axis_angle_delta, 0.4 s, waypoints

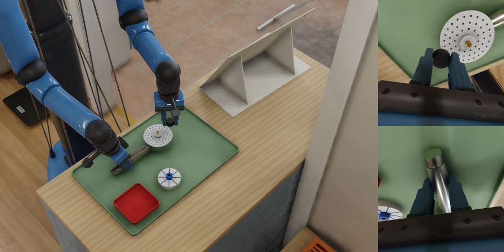R 447 -119 24, 0 31 -95, -100 0 0, 27. L 456 80 87, -1 0 -100, -64 -77 1, 28. Base. Camera 1335 -650 1379, -48 44 -76, 69 72 -1

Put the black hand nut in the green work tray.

right rotation: -0.80 -0.55 -0.25 0.3; gripper: 0.0
left position: 0.9 5.2 -1.6; rotation: 0.97 -0.25 -0.02 0.3; gripper: 0.0
base: 0.0 0.0 0.0
